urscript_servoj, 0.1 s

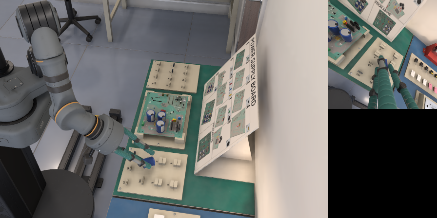R joints -53 109 28 129 71 45 136, 504 -76 864, 64 14 -75, 76 -19 62, 36. Torso joints 670. Base. Camera 656 -700 1775, -10 67 -73, 99 15 0
servoj([-0.9194, 1.9098, 0.4820, 2.2489, 1.2322, 0.7773, 2.3716])
rq_move(184)
set_torso([0.670])
set_base([0.000, 0.000, 0.0000])

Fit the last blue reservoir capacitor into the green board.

servoj([-0.9127, 1.8964, 0.4957, 2.2094, 1.1623, 0.7933, 2.2894])
rq_move(195)
set_base([0.000, 0.000, -0.0001])
